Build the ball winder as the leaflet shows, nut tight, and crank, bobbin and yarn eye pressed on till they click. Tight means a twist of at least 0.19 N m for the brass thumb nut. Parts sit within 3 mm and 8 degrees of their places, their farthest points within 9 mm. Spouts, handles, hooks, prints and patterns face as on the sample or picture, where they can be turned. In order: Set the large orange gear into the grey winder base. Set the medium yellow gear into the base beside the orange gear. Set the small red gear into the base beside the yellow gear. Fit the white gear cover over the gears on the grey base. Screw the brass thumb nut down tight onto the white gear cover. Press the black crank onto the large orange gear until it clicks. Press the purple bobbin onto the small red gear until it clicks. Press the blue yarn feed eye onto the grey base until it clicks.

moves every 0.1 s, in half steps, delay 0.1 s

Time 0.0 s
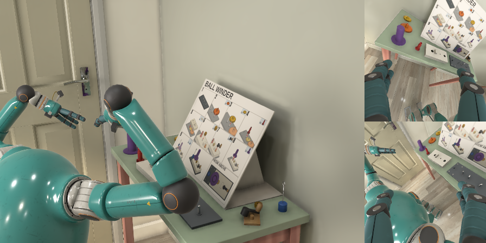C519 R448615567487567574593533486126t500425646i512574647m488574647e495631491 L387646680580558514545457422126t500575645i512426647m488426647e291668677

hold
R500494498 L500492498
R498480496502500498500e498480496 L498476498502500498500e506488503
R495462495e495462495 L496458497e508472501
R494448497e491448489 L498446496e504456499
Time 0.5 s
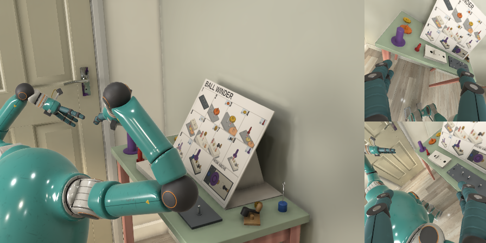C519 R447612566488566574594532487126t500425646i512574647m488574647e494629491 L387642680581557514544457421126t500575645i512426647m488426647e292667677

R496442497502500500500e482444482 L498442498502500500500e502446498
R498446496e484448482 L498444500e497448494
R498454498e488454485 L498452498e493450489
R500460500e488456485 L500460500e490454485
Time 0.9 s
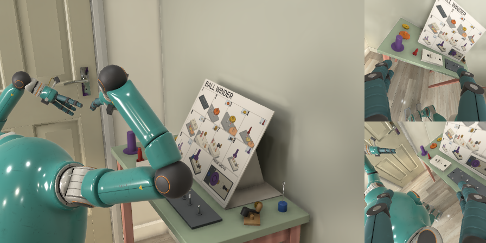C519 R446600565488565575594532487126t500425646i512574647m488574647e491618487 L386630679581556515544458420126t500575645i512426647m488426647e293656677

R502464504e488458485 L500466502e488454483
R505476507498500500500e490468487 L502480504498500502500e485460480
R509492511496500502500e495484495 L507500507496498502500e488476485
R509502509e502498502 L507510507496498502500
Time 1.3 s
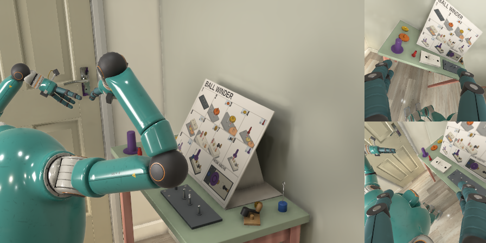C519 R447593566488566574594532487126t500425646i512574647m488574647e488608483 L387623680581557514544458421126t500575645i512426647m488426647e289645672

R507506505
hold
hold
R498498498500500500500
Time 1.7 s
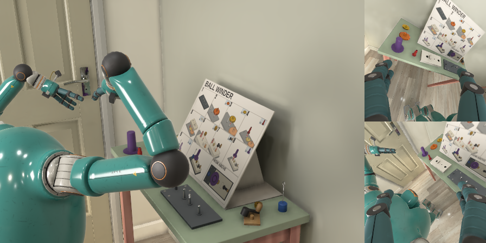C519 R448594567487567574593533486126t500425646i512574647m488574647e489609484 L388625681580558514545457422126t500575645i512426647m488426647e289645672

B503501495
R500498500 B510503484
B519506469
B527508455
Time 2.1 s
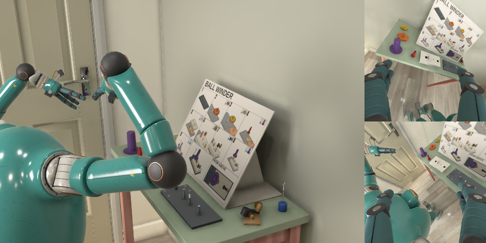C519 R449594567490566574593533483126t500425646i512574647m488574647e488608483 L392624682581558512542457420126t500575645i512426647m488426647e292645676

B535509444
B540510435
B543511429
B544512427
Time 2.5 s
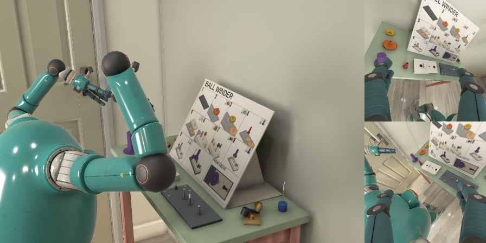C519 R459594568505567574588533465126t500425646i512574647m488574647e479608477 L426625692581558495525457413126t500575645i512426647m488426647e329645707

B544512429
B541511433
B537509440
B530508450
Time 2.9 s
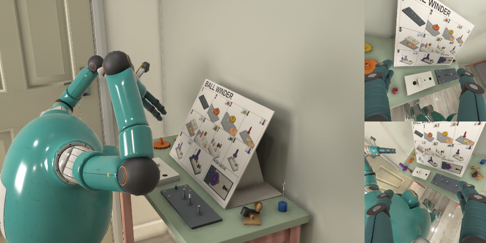C519 R467594567518567572580533449126t500425646i512574647m488574647e472608475 L458625695579558480509457410126t500575645i512426647m488426647e360645725

B522506463
B513504477
hold
hold
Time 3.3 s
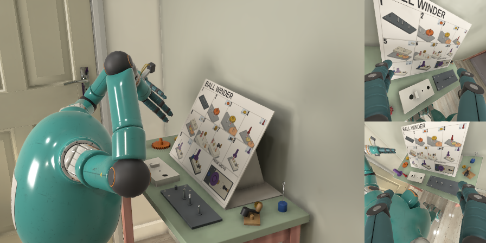C519 R472594566525567570574533442126t500425646i512574647m488574647e466608473 L476625694576558473500457410126t500575645i512426647m488426647e385645735

B500500500
hold
hold
hold
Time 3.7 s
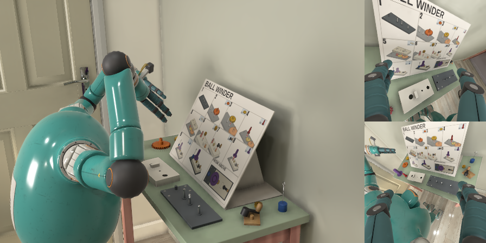C519 R471594565525567570574533442126t500425646i512574647m488574647e466608473 L475625693577558473500457410126t500575645i512426647m488426647e386645735

hold
hold
hold
hold
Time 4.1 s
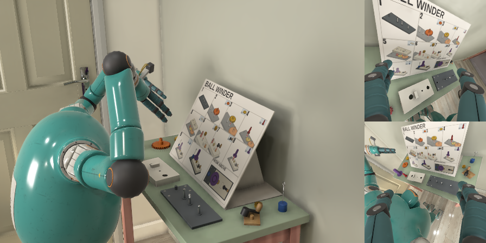C519 R471594565525567570574533442126t500425646i512574647m488574647e466608473 L475625693577558473500457410126t500575645i512426647m488426647e386645735

hold
L500500502500500502500t500499500i500501500m500501500
L498500518499494508500t500491500i500509500m500509500
L495502539496488515500t500488500i500512500m500512500
